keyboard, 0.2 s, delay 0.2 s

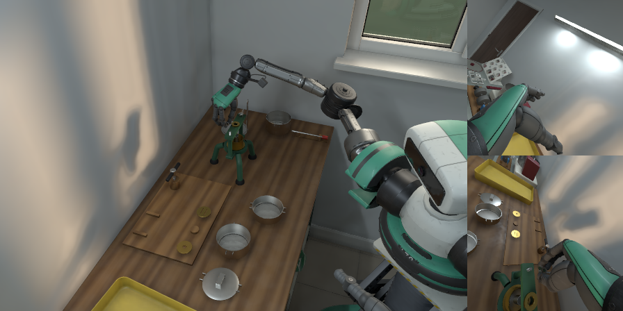R -26 817 1152, 0 100 1, -79 1 -62, 9, tips 15 34 124, 24 56 125, 6 60 125, -10 42 58, -21 41 52. L 126 528 306, -73 4 68, 68 15 72, 96, tips 15 12 123, 21 -106 124, 4 -106 125, -13 -107 122, -28 -104 102. Base. Camera 1068, 0 64 76, 100 0 0

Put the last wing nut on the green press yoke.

R> d7 f6 s7 x9
